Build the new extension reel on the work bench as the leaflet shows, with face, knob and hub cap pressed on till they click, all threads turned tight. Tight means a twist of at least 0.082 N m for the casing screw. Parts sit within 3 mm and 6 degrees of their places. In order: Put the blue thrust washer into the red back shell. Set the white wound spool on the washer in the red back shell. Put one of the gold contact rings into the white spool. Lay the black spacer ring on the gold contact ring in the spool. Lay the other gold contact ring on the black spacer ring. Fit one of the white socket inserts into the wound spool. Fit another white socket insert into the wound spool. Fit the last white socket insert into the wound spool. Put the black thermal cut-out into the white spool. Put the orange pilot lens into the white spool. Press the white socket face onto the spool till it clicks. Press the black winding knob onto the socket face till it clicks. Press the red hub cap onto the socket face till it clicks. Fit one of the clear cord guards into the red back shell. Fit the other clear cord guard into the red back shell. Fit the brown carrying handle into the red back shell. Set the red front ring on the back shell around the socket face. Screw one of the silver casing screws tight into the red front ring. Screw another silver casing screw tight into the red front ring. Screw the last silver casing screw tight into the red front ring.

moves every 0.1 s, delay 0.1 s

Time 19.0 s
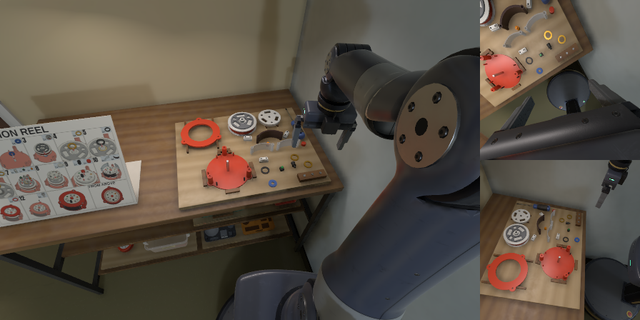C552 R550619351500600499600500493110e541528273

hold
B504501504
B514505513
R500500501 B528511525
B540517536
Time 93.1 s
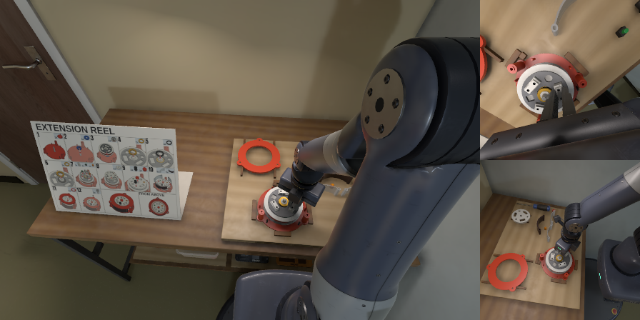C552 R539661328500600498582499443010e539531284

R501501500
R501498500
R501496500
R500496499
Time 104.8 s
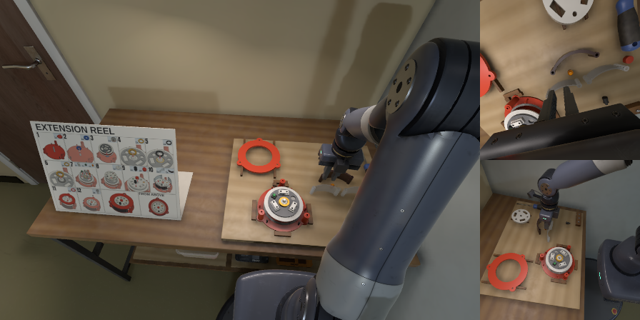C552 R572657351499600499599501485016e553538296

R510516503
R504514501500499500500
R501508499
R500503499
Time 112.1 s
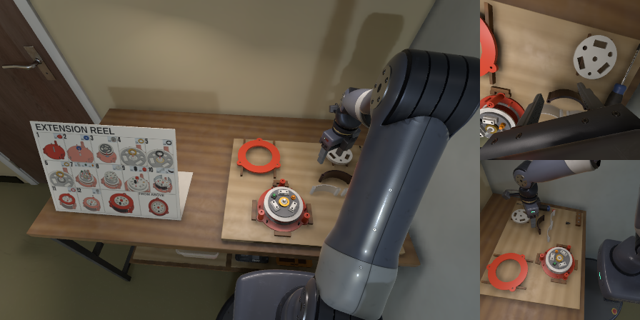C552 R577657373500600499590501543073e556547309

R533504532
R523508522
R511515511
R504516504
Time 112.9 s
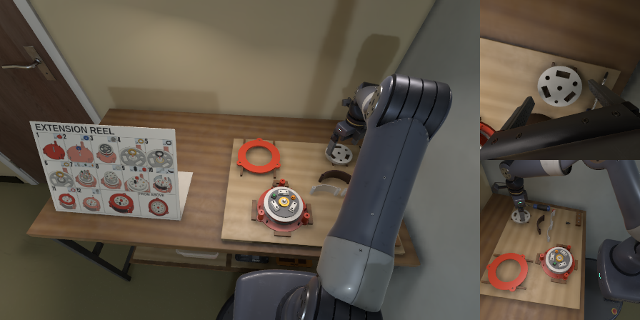C552 R593665389500600499590501543109e566563321

hold
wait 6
R500498498
hold
hold
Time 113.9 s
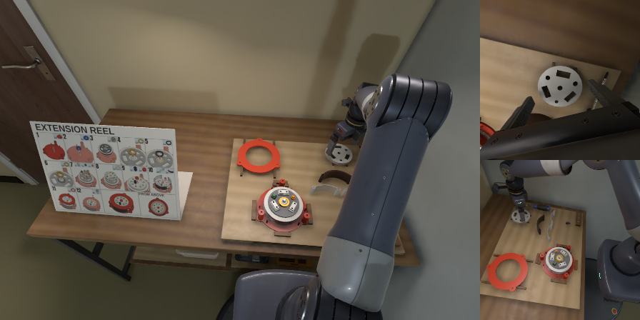C552 R593665388500600500590501543109e565562321

hold
R500507498
R500515498
R500516499
R500512499
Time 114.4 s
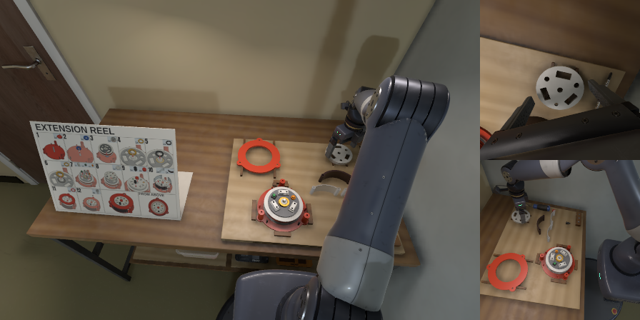C552 R593669388500600499590501543109e566564322

R500507499
R500504499
hold
hold
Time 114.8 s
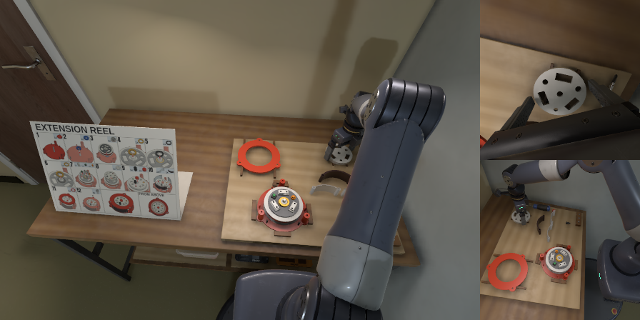C552 R593672388500600500590501543109e566566323

R500499499500500500460
R500499499500500500460
R500499499500500500460
R500499499500500500460
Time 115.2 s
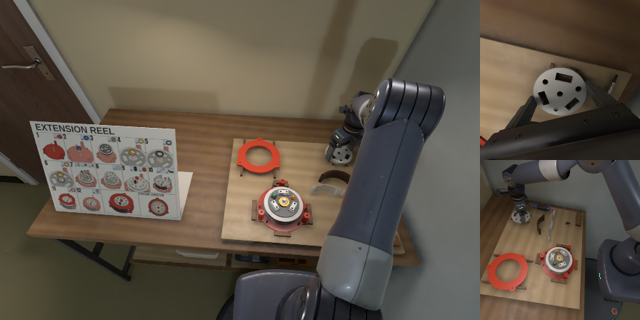C552 R593672388500600499590501543097e566566323

R499499499500500500490
R499499499500500500490
R500499499500500500490
hold
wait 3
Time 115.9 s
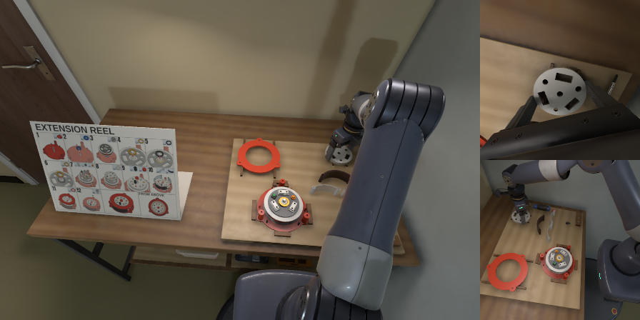C552 R593672388500600499590501543096e566566323

R500487499
R499474498
R494464494
R487464488
R476475477
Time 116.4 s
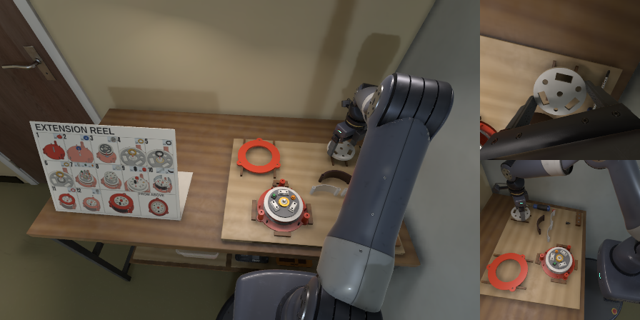C552 R592663387500600499590501543096e565560320

R466489467
R459496462
R456498459
R455499458
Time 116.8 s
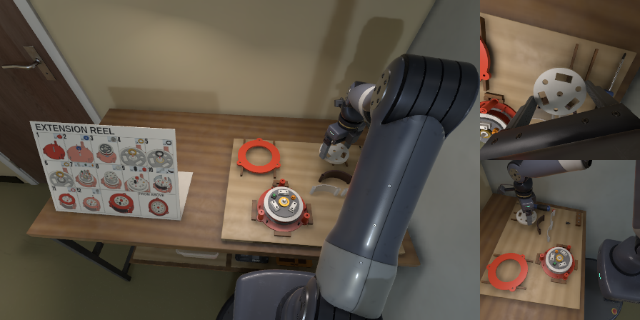C552 R578656375500600500590500543096e557548309

R455499457
R455500458
R455500458
R455499458
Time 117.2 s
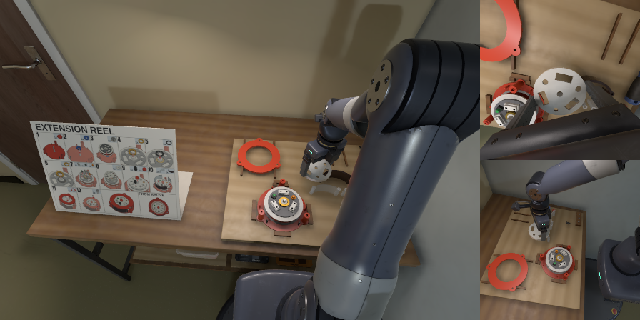C552 R559656357500600500590500543096e547538297

R456499459
R461499463
R467500469
R477505479
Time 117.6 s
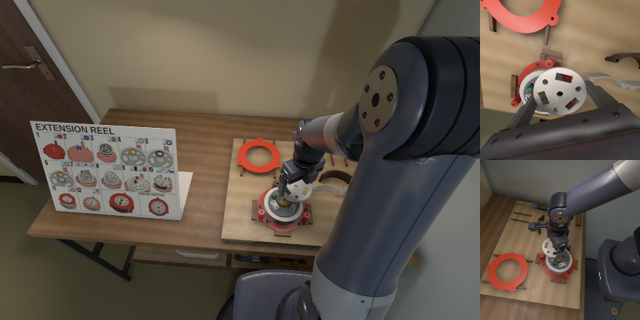C552 R540656339500600500590500543096e539532285

R487510488
R495510495499500500500
R499507499
hold
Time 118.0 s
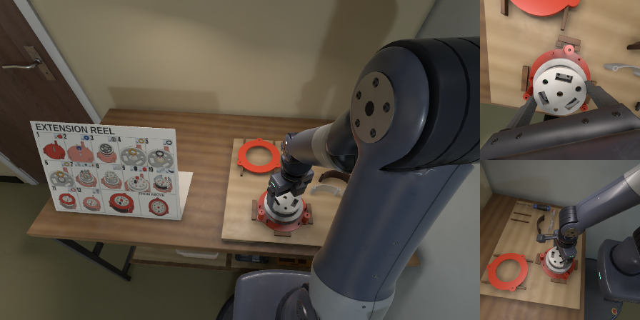C552 R533659333500600499590500543096e536531284

hold
hold
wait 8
R501500500
hold
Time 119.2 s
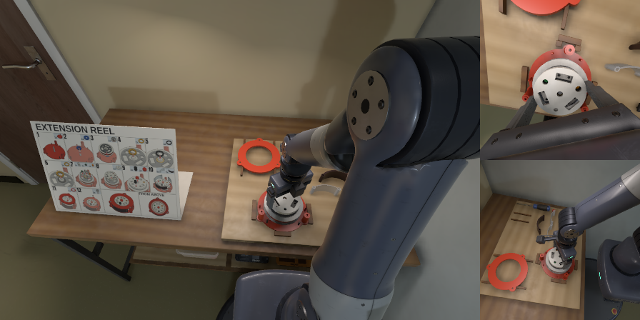C552 R533660333500600499590500543096e536532285

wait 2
R501500500
R501501499501500501500
R501501499
R501501499
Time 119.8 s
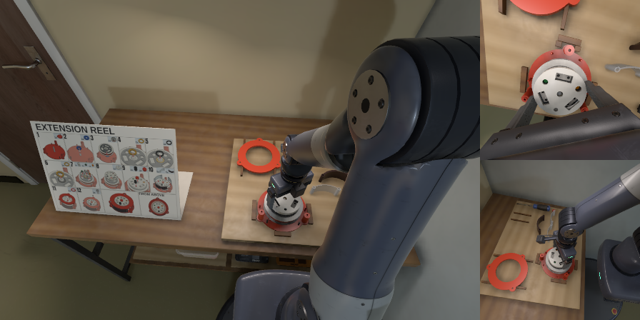C552 R533660333500600500590501543096e536532285

R501503500
R500505500
R500506500
R501505499
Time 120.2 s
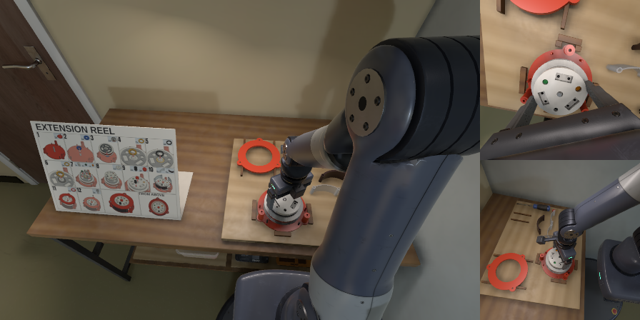C552 R533662333499600500590501543096e536532287

hold
hold
R501502500
R501500500
R501501499
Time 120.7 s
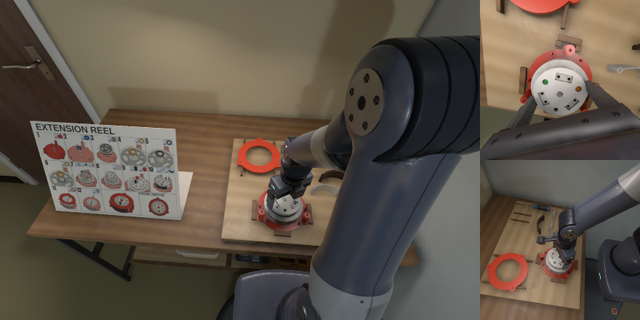C552 R533662333499600500590501543096e536532287

hold
R502501500500499500500
R502501500500498500500
R501501501500499499500
R501501501500502499500
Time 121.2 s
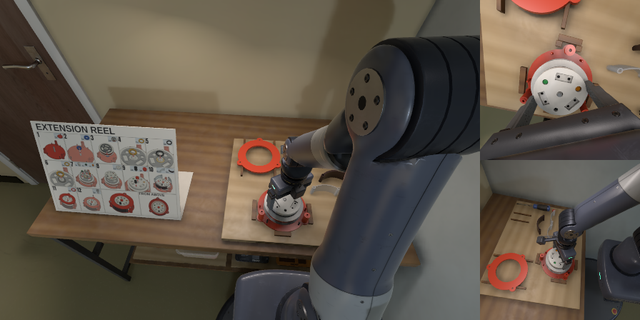C552 R533662333499600500590501544096e536532287

R500501501500503500500
R499501500
hold
R500501498500497500500
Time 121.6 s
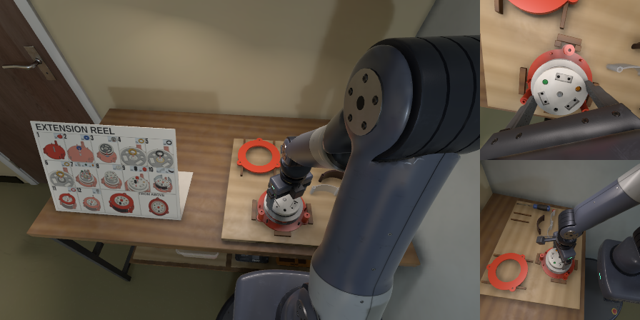C552 R533662333500600499591500542096e536532287

R501501498
R502501498
R502500500500501500500
R502500501501503500500
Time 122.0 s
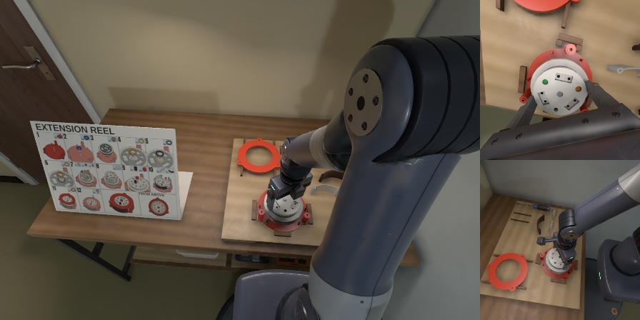C552 R533662333500600499590500544096e536532287

R502500501501503500500
R501500502
R501501501500499500500
R500501500
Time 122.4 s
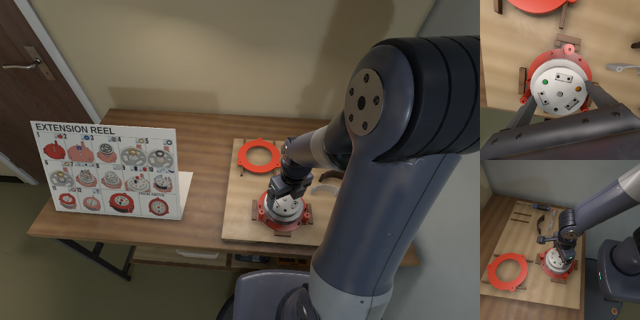C552 R533662333500600500591500541096e536532287

R500502499
R500503499
hold
hold
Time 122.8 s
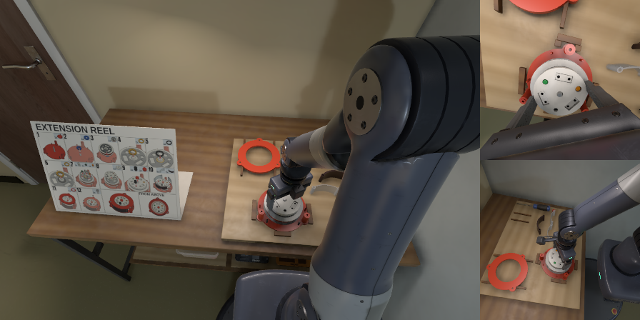C552 R533662333500600499591500542096e536533287

R500498500
R500494500
R501493500
R501494499500499500500
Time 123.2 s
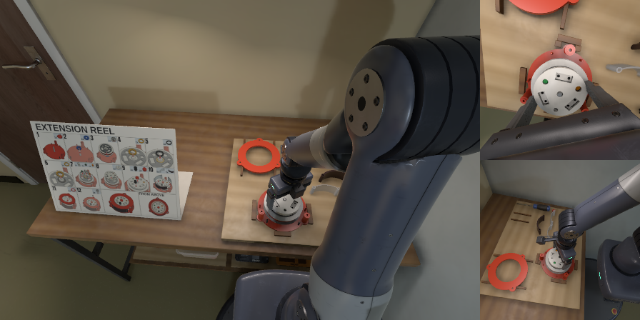C552 R533661333500600500591500542096e536532286

hold
hold
hold
hold
hold
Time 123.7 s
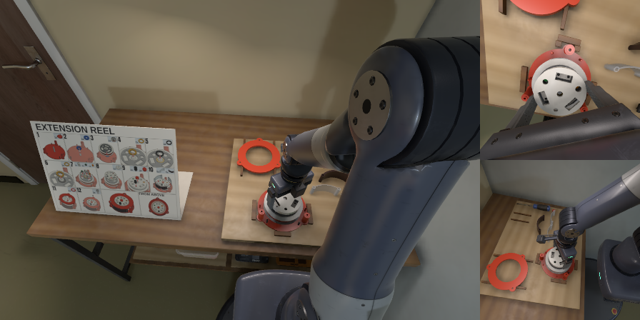C552 R533660333500600500590500543096e536532285

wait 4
R500501500501501501500
R500502501502501502500
R501504500
R501505500
R500505500
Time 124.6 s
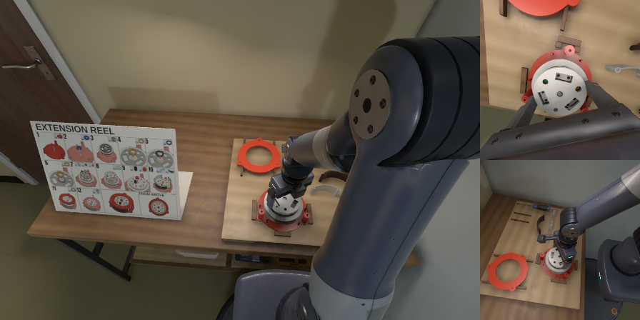C552 R533661333498600501591501542096e537532285

R500504500
hold
hold
R500500500
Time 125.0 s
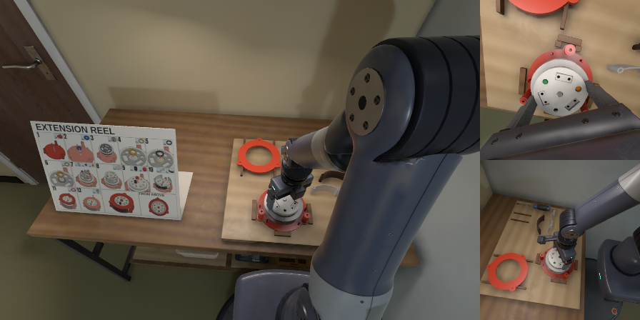C552 R533662333499600501591501542096e536532287

R500499500
R500499500
hold
R500500499500499500500
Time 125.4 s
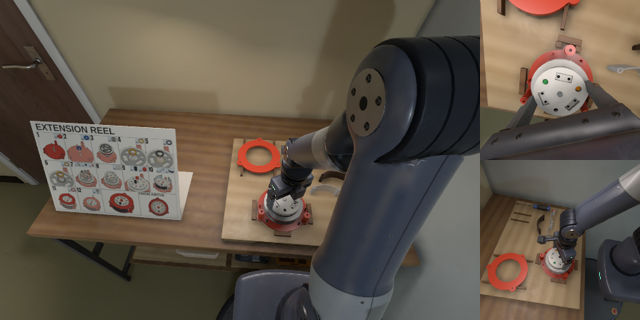C552 R533662333498600501591501542096e536532286

R501500499500498500500
R501500499500500500500
R502500500500503500500
R502500500500503500500
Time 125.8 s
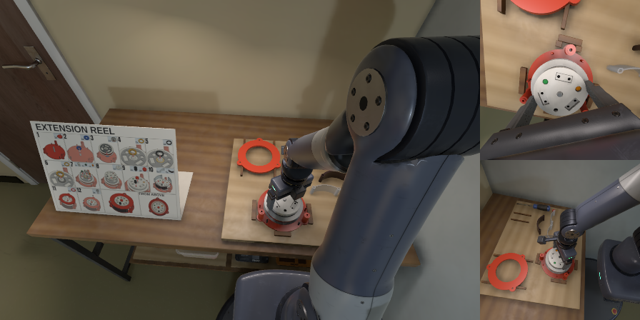C552 R533662333499600501591501543096e536532286

R501499501501502500500
R500499502501499500500
R500500501500497500500
R499500501500497500500
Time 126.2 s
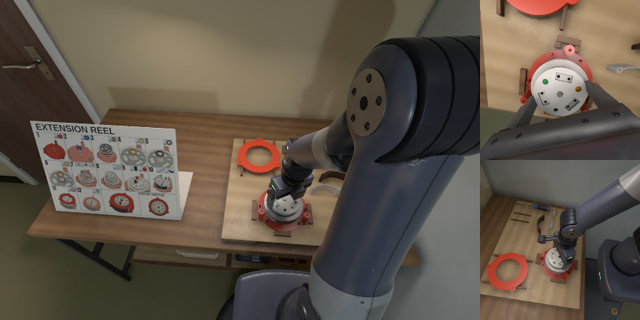C552 R533662333498600501591501542096e537532287

R499500500
R499499499500502500500
R500499498500504500500
R501500497
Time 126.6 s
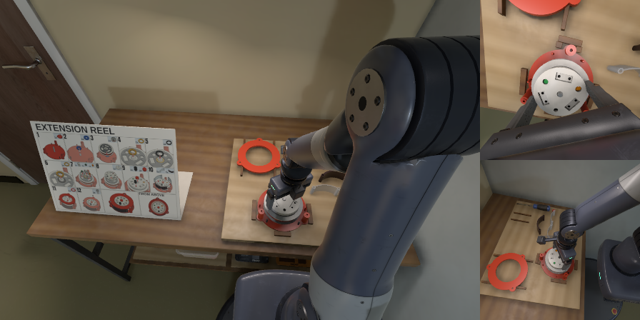C552 R532662333499600501591501542096e536532286

R502500498
R502500499500499500500
R501500500
R500501500500499500500
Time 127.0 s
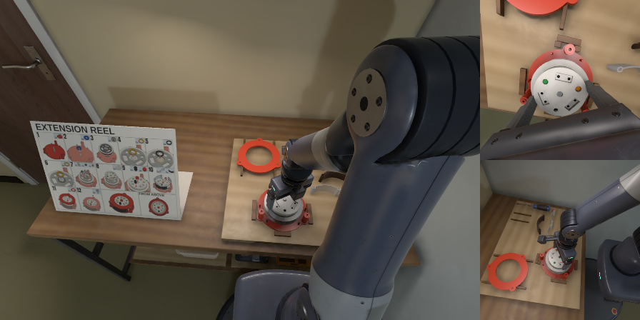C552 R533662333499600502591500541096e536532286

R500502501
hold
hold
R501505499
R501510499
